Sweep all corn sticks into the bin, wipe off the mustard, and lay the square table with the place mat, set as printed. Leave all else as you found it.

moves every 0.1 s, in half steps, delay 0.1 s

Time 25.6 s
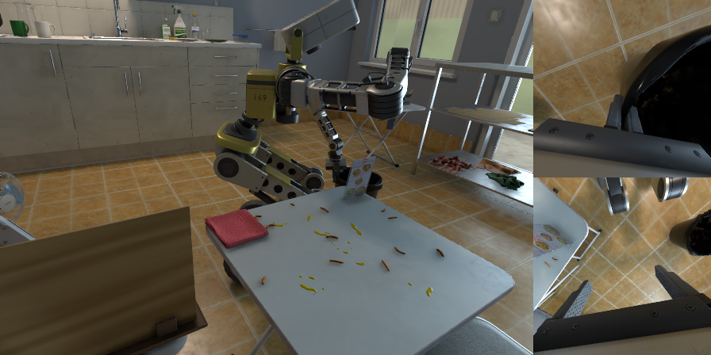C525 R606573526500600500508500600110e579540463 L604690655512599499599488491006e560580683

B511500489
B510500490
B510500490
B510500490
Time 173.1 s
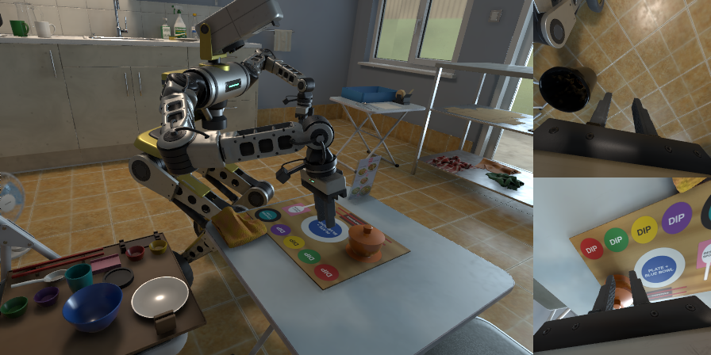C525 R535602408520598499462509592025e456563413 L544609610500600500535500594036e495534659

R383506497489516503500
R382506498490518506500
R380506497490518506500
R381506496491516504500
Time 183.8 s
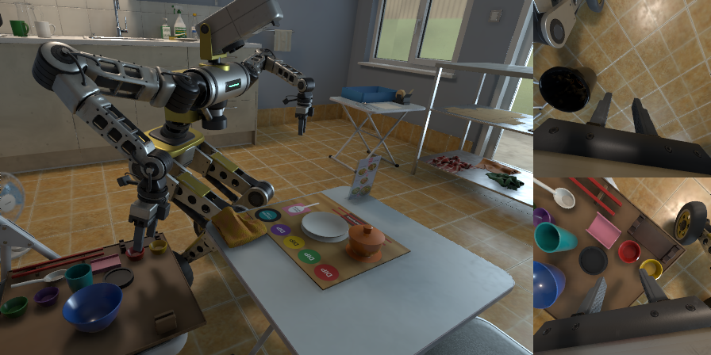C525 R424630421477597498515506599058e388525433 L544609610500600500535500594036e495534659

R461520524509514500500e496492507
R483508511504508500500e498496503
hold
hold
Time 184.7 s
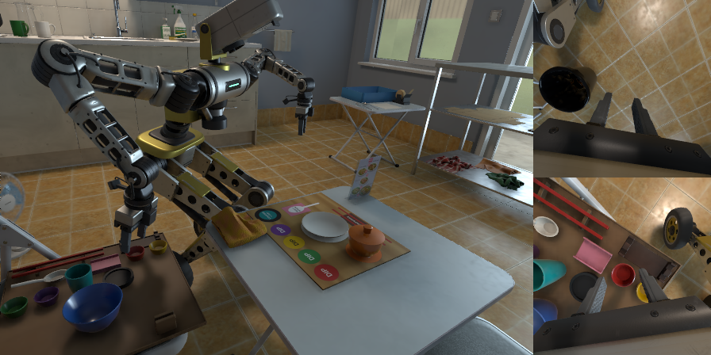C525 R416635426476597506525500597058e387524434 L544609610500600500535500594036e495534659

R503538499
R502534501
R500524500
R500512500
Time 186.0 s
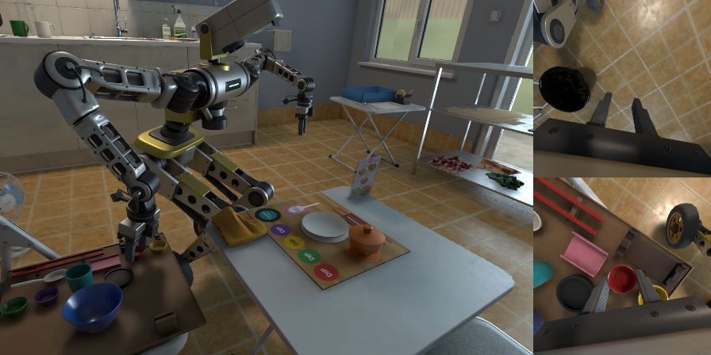C525 R417643426477597506525500597046e391529428 L544609610500600500535500594036e495534659

R500464500e479480525
R500466500
R500478500
hold
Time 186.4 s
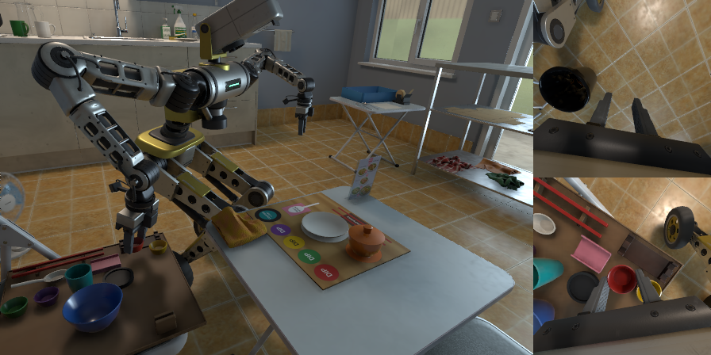C525 R417636426477597506524500597046e387525433 L544609610500600500535500594036e495533659

hold
hold
R515492494500508500500
R533482491500516500500
R557470484500528500500
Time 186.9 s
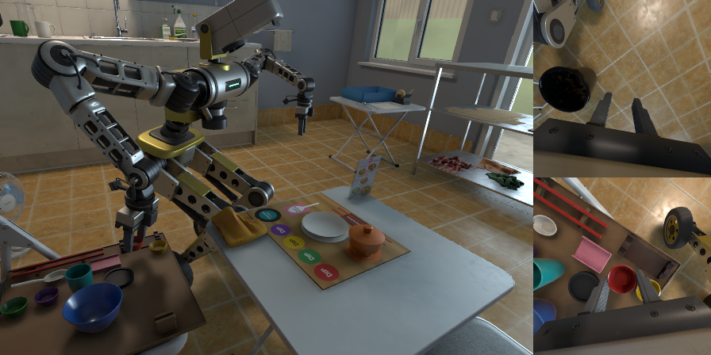C525 R417635426476597506525500597046e387525433 L544609610500600500535500594036e495533659

R580458476500540500500
R596448471500548500500e516532475
R602446472500552500500e525538468
R603444471500552500500e538538461
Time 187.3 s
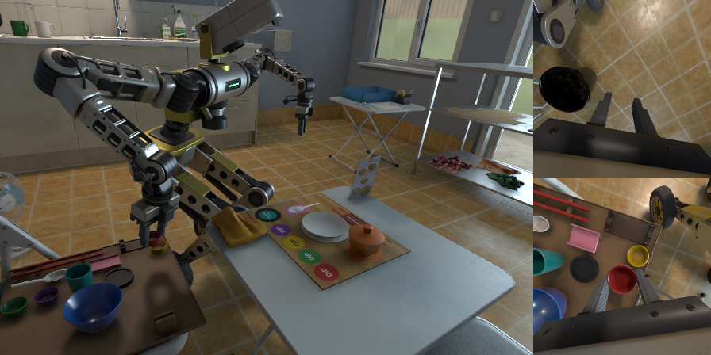C525 R434626421479597512552500586046e390529429 L544609610500600500535500594036e495534659

R604444469500552500500e543534460
R604446469500552500500e547534460
R604446469500552500500e554532461
R599450470500550500500e557534463
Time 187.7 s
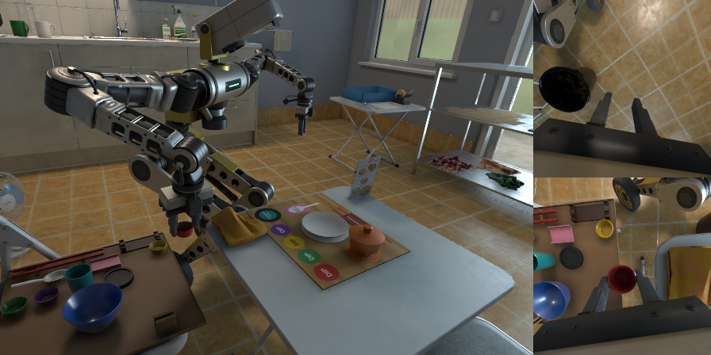C525 R457614414485597520581500559046e399537421 L544609610500600500535500594036e495534659

R595460473500548500500
R600476469498550499500
R607494468498554499500
R613508465498556499500
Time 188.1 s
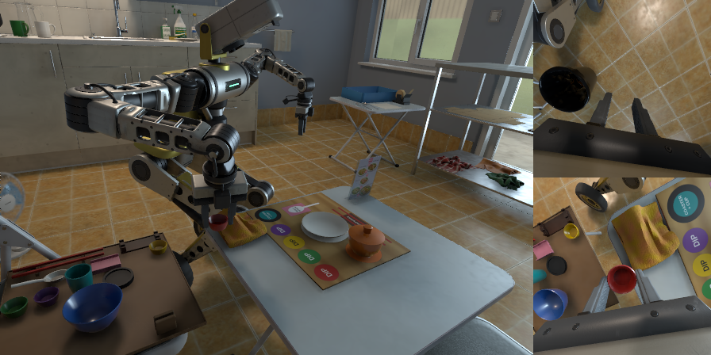C525 R478605408493597524597500525046e413544413 L544609610500600500535500594036e495533659

R616516464498558499500
R617520462498558499500
R618522461498558499500
R616524460498558499500
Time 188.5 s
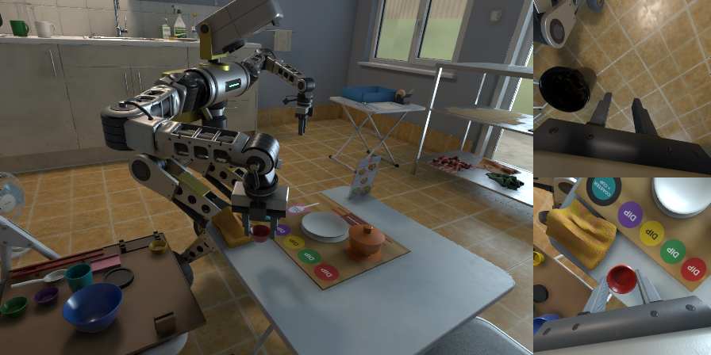C525 R500607402502597525599501488046e433551409 L544609610500600500535500594036e495533659

R615524461498558499500
R608522462498554499500
R595520466497548498500e594508520
R565524474496534500500e564502520
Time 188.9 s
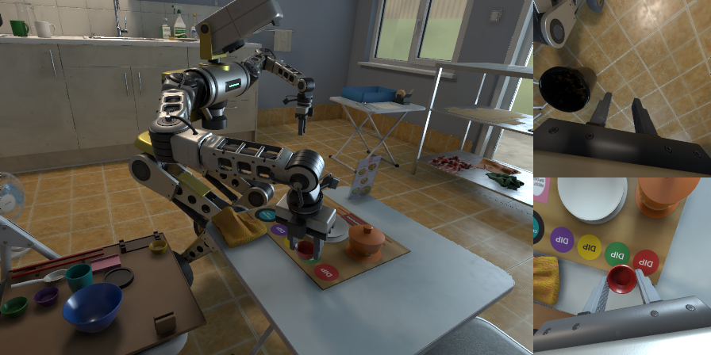C525 R528612393513597522583501444046e455557411 L544609610500600500535500594036e495533659

R536528485496518500500
R514530492498508499500
R503526495498502499512
R499516497
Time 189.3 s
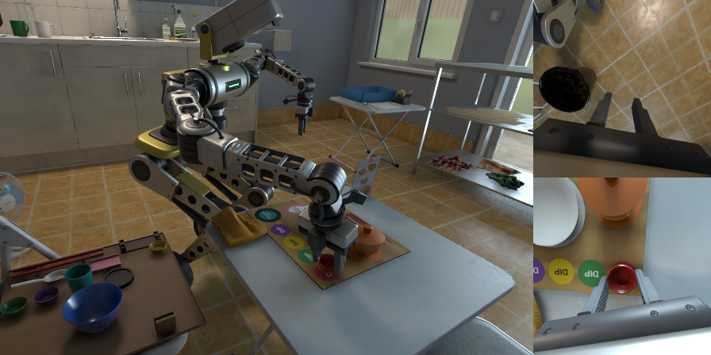C525 R538618390517597518572501430046e466558415 L544609610500600500535500594036e495534659

hold
hold
hold
hold
R500484500
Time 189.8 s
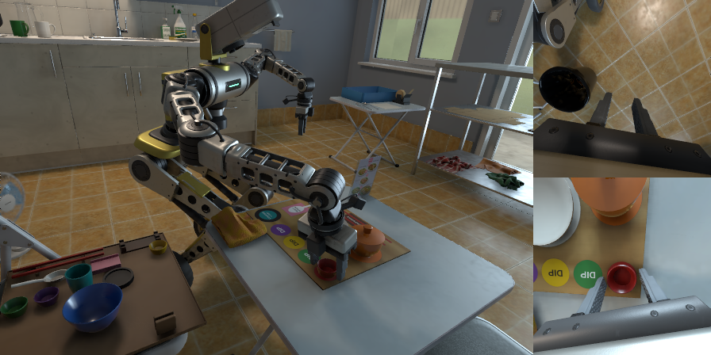C525 R538620389517597517572500430058e466559415 L544609610500600500535500594036e495534659

R497470501500500500497
R484468500502494501500
R465476497501488503495
R440478496501478507500
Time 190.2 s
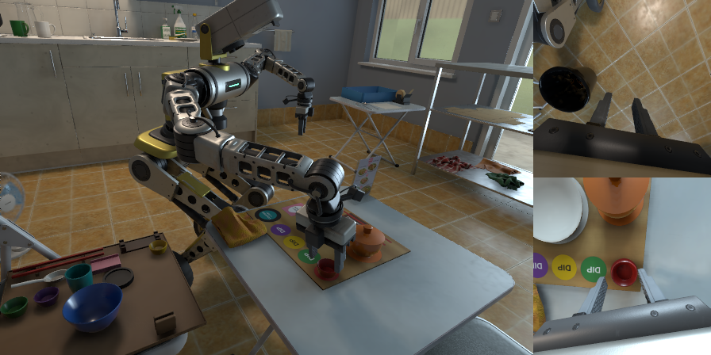C525 R535614389516597518574501433050e464557414 L544609610500600500535500594036e495534659

R415482496500468509492
R395496494499462511500
R382508494499460513492
R378514494499458513500
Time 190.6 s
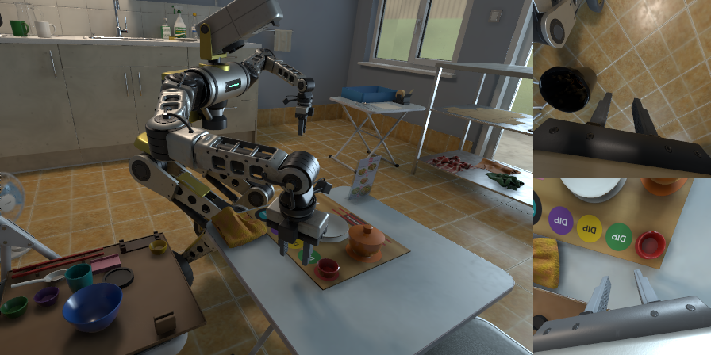C525 R516612388504598519588505452034e451555410 L544609610500600500535500594036e495534659

R379514492498456512492
R377514491496456511500
R377514491496456511500
R378514489494456510500
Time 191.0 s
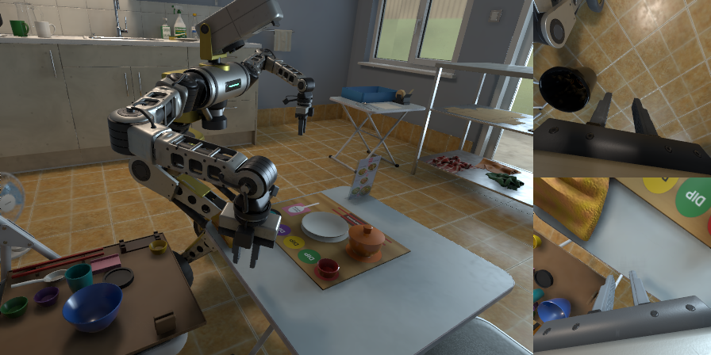C525 R492615386492598516597512479026e433552409 L544609610500600500535500594036e495534659

R380518490493456512500
R380520490491458511500
R382522489492458510500
R382522489491458509500e429464529
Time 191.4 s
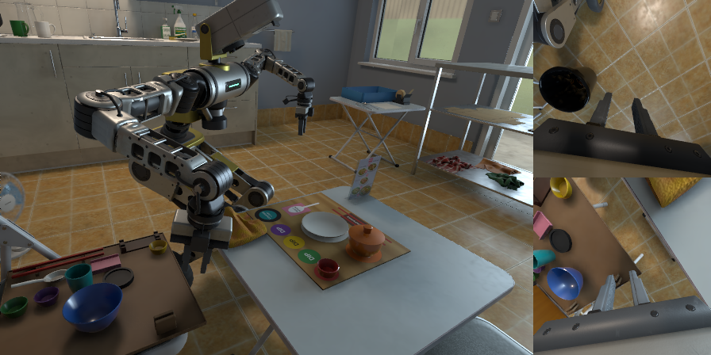C525 R463619384479598504597520514026e415546413 L544609610500600500535500594036e495534659

R383522488491458509500e429464536
R389520489492460507500
R398518489492464507500
R427512491494474503500
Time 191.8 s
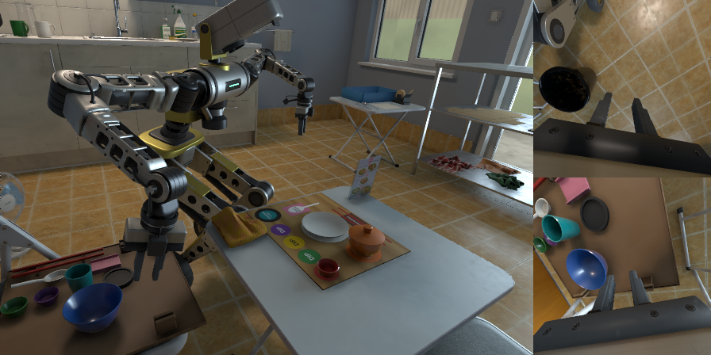C525 R438624381474596490587528541026e400537420 L544609610500600500535500594036e495533659

R455508495495484502500
R479504497
hold
R500500500500500500500
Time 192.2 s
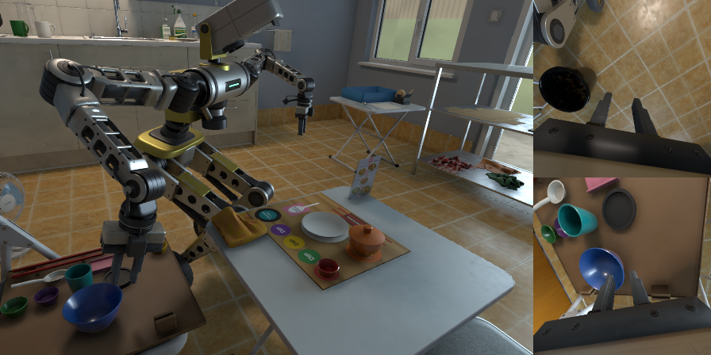C525 R429625380474595484582530549026e395533424 L544609610500600500535500594036e495534659

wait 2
R498512499
R497526498
R491544495
R488556493
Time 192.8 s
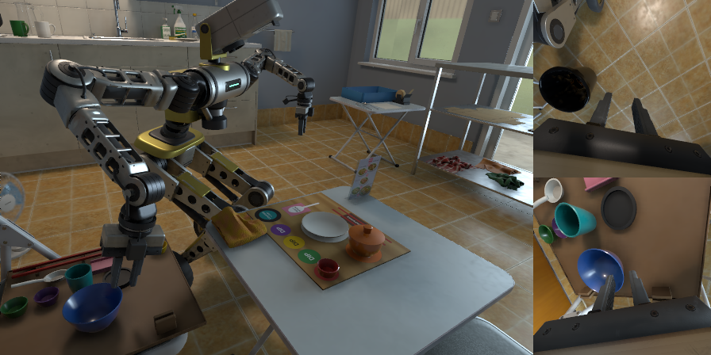C525 R429628380474595484582530549026e396533423 L544609610500600500535500594036e495534659

R488548493
R493530496
R497514498
hold
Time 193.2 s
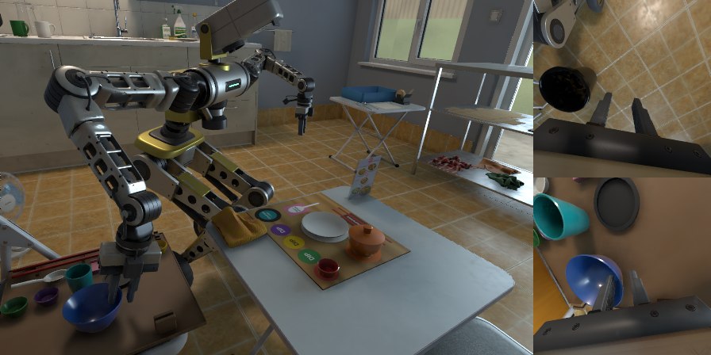C525 R427637379474595485582530549026e400536421 L544609610500600500535500594036e495534659

hold
R500500500500500500474
hold
hold
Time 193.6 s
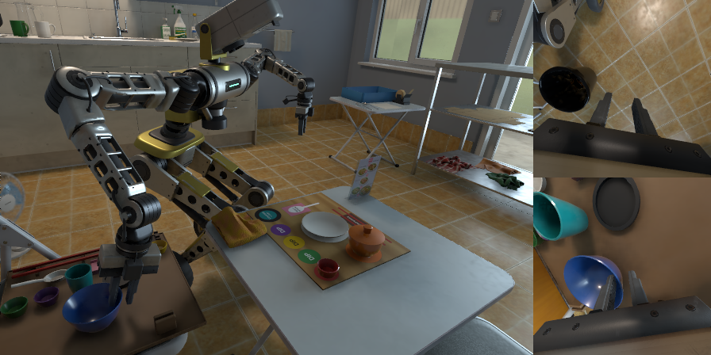C525 R426638379474595484582530549008e400536420 L544609610500600500535500594036e495534659

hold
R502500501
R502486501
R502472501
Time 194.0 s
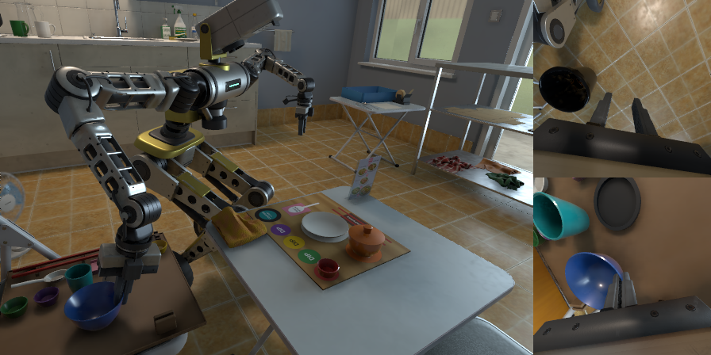C525 R426638379474595484582531549003e400536420 L544609610500600500535500594036e495534659

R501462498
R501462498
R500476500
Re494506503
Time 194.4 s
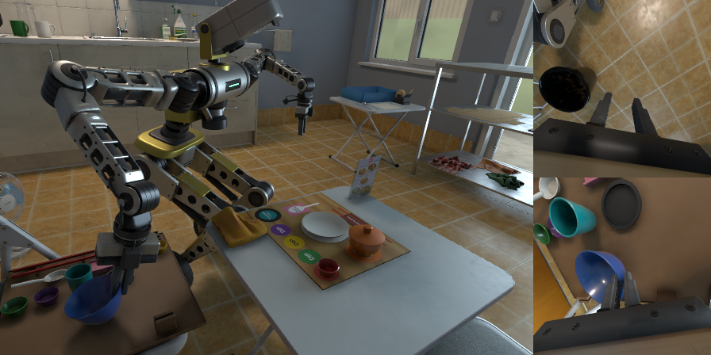C525 R427630379475596485582530549010e397534423 L544609610500600500535500594036e495534659

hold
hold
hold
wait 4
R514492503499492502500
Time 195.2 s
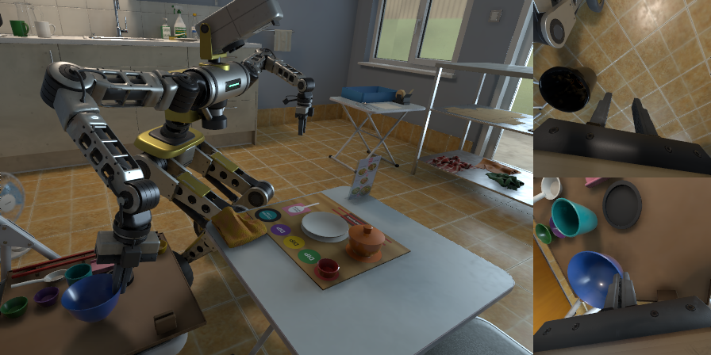C525 R427630379474595485582530549002e396534423 L544609610500600500535500594036e495533659

R532484509499482502500
R562472516502466501500
R584462522503450502500
R601458529502442501500
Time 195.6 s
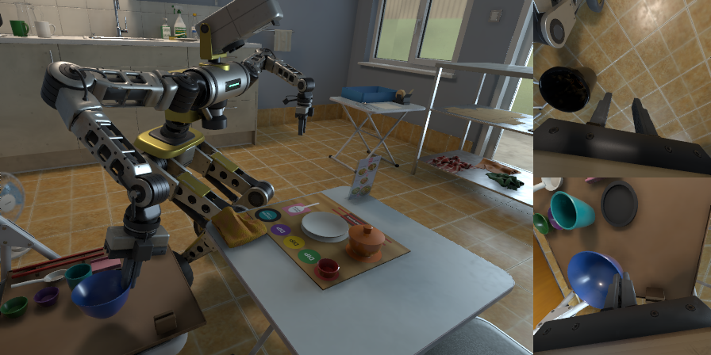C525 R434627381476595481574530560002e396534423 L544609610500600500535500594036e495533659

R605456533501438503500
R607454539501436503500
R607454542502438501500
R605456542501438503500
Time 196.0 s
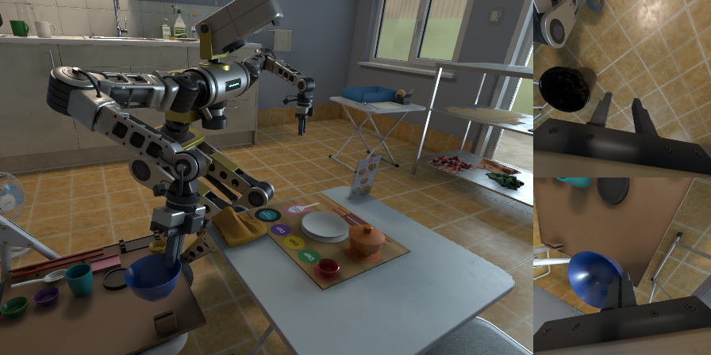C525 R456618388485595474539530587002e401536420 L544609610500600500535500594036e495533659

R604458544501436503500
R602468548501436503500
R600480551501438503500
R600488555499438502500
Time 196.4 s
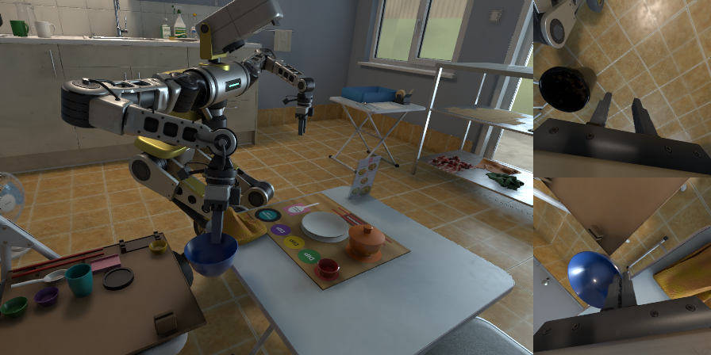C525 R476609396496595470500530596002e410542415 L544609610500600500535500594036e495533659

R599490557499438502500
R597490561499438502500
R596490562499438502500
R594490566499436502500e578522491
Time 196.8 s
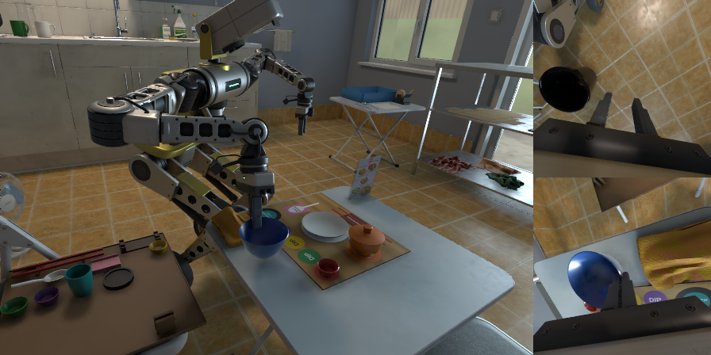C525 R500607410509595472451529582002e425550410 L544609610500600500535500594036e495533659

R592490569499436502500e578520495
R591490571497438501500e580522501
R585492573497440501500e583520507
R574492564498446499500
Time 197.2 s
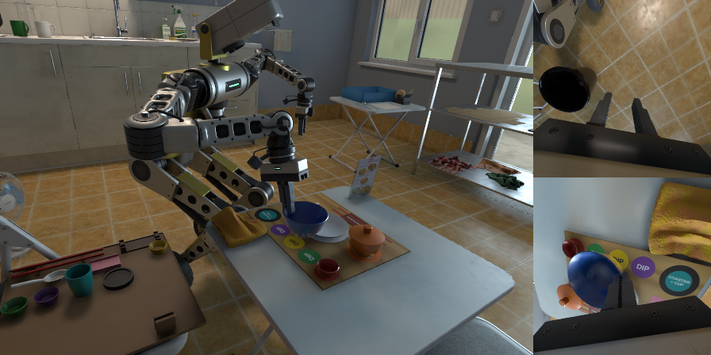C525 R518605423518596477421528554002e443555409 L544609610500600500535500594036e495534659

R556496552498458499500
R533516532500476500500
R514532512500490500500
R502536501
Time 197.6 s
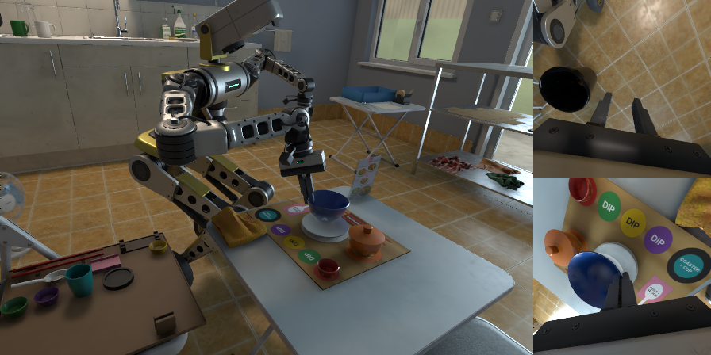C525 R532604436525595484407528522002e455558412 L544609610500600500535500594036e495534659

R500528500499500497524
R500514500
hold
hold
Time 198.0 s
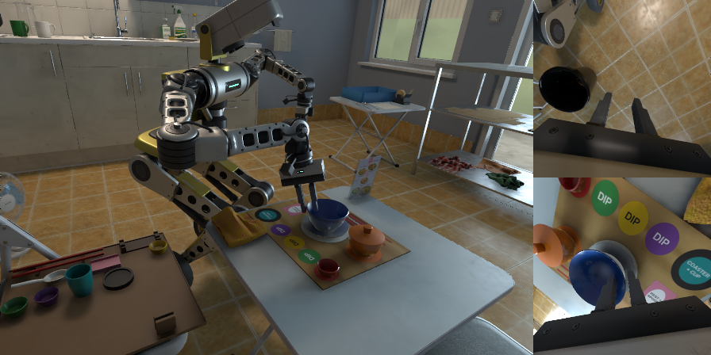C525 R533611437526595484407529520026e455560412 L544609610500600500535500594036e495534659

hold
hold
R495486502
R491472504502502501503
R485466503502504501500
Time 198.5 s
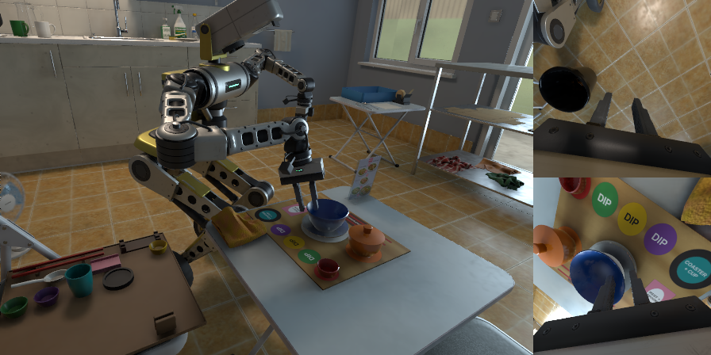C525 R532609437526595484407529521027e455560412 L544609610500600500535500594036e495534659

R473470499502508501508
R447482489501518503500
R421494477503528504511
R402500471506538506500
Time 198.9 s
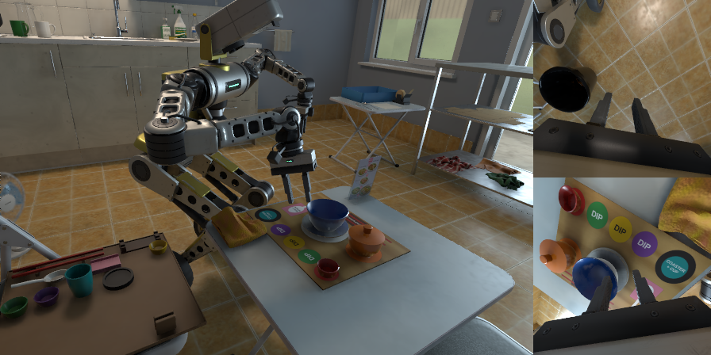C525 R523604436523596483409527530048e450557410 L544609610500600500535500594036e495534659

R389502465508544507512
R383504464508546507500
R384504465506544506511
R386504466508544507500
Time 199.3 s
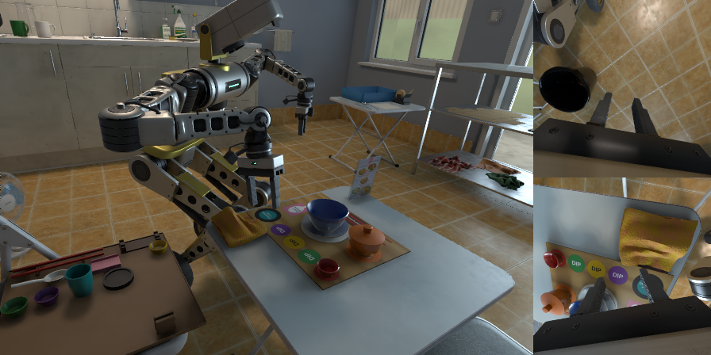C525 R499605428514597482423522559071e429551410 L544609610500600500535500594036e495534659

R384504465509544505509
R388502467509544505500
R393506470507542504500e408452554
R399522471508540502500e418460557
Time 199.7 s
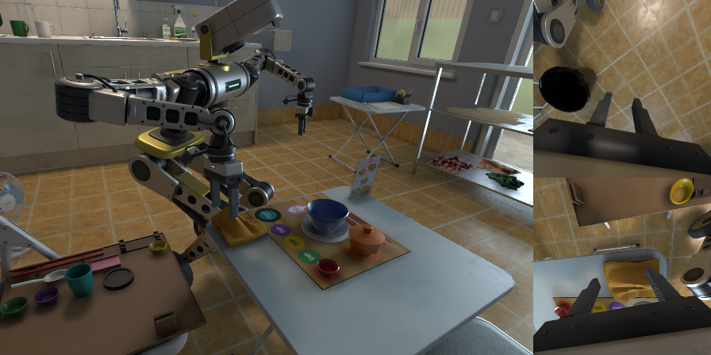C525 R475605421504599485446515582080e405539417 L544609610500600500535500594036e495534659

R404538472508538502500
R404550472508538502500
R402554471506538501500
R399556471507538499500e464478544
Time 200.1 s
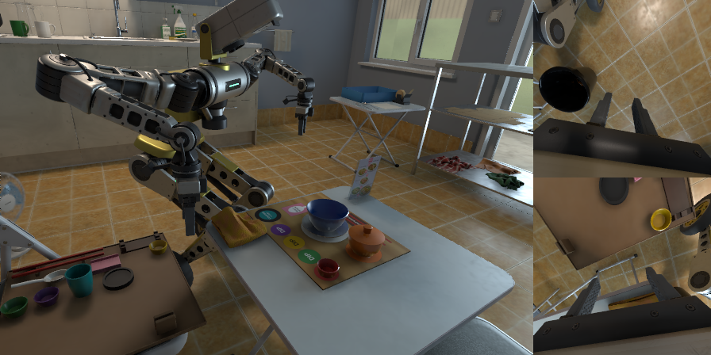C525 R454614415500599490472510595080e390531429 L544609610500600500535500594036e495533659

R399556471507538499500e470486538
R401556472507540499500e477492529
R403556473507538499500e484498521
R407554473506536497500e487504516
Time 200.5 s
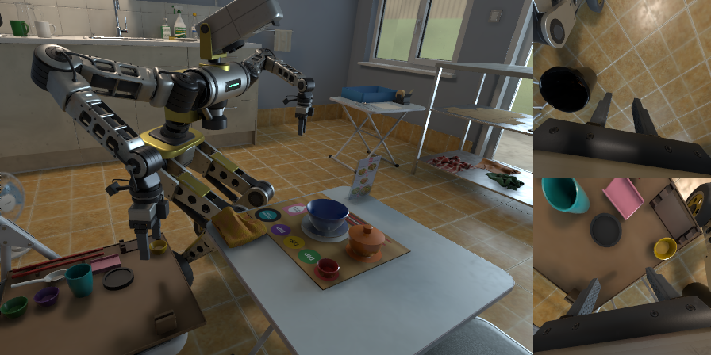C525 R435625409498600495497505600080e383527437 L544609610500600500535500594036e495533659

R415548476506534497500e490510510
R437534481504526497500
R461522488503516499500
R482510495
